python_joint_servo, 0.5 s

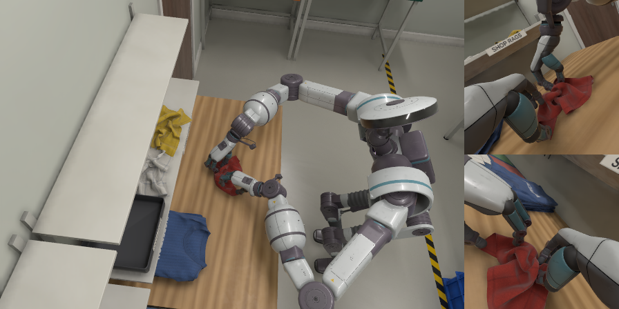R joints 102 39 -68 107 56 -68 29, 777 -31 812, 1 0 -100, 82 57 1, 18, tips 22 43 150, 30 78 153, 6 84 153. L joints 104 55 -84 130 17 -58 71, 707 73 816, 38 -15 -91, -85 33 -40, 55, tips 21 -21 153, 30 -96 154, 6 -96 155. Torso joints 294. Base. Camera 713 890 2194, 1 -59 -81, -99 -10 7
right.servo_j([1.775, 0.676, -1.182, 1.861, 0.977, -1.193, 0.509])
right.gripper.move(0.018)
right.move_thumb(0.022, 0.043, 0.150)
right.move_index(0.030, 0.078, 0.153)
right.move_middle(0.006, 0.084, 0.153)
left.servo_j([1.814, 0.953, -1.469, 2.261, 0.302, -1.006, 1.242])
left.gripper.move(0.055)
left.move_thumb(0.021, -0.021, 0.153)
left.move_index(0.030, -0.096, 0.154)
left.move_middle(0.006, -0.096, 0.155)
torso.move(0.294)
base.move(0.000, 0.000, 0.000)

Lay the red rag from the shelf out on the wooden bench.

right.servo_j([1.775, 0.675, -1.182, 1.859, 0.978, -1.193, 0.508])
right.gripper.move(0.001)
right.move_thumb(0.022, 0.052, 0.149)
right.move_index(0.030, 0.070, 0.152)
right.move_middle(0.006, 0.075, 0.153)
left.servo_j([1.806, 0.954, -1.471, 2.259, 0.287, -1.000, 1.246])
left.gripper.move(0.063)
left.move_thumb(0.020, -0.013, 0.153)
left.move_middle(0.006, -0.095, 0.155)
